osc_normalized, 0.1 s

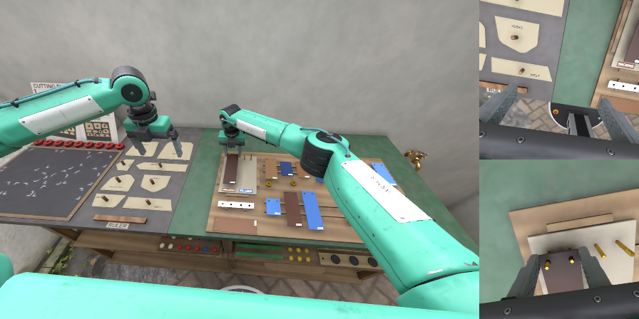R 714 83 878, 0 -1 -100, 1 -100 1, 53. L 509 286 1073, 0 0 -100, 0 -100 0, 110. Base. Camera 136 8 1449, 69 5 -72, 7 -100 0

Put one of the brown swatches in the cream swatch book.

[-0.003, 0.000, -0.015, 0.000, 0.000, 0.000, 0.23, 0.000, 0.000, 0.000, 0.000, 0.000, 0.000, -1.00, 0.000, 0.000, 0.000]
